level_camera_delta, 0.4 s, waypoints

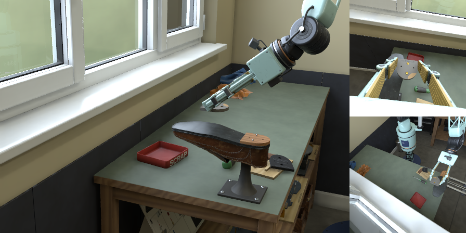R 135 386 1370, -71 64 30, 39 0 92, 76. Base. Camera 1429, 1 31 95, 100 -2 0

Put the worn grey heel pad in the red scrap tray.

R390562607500500501489
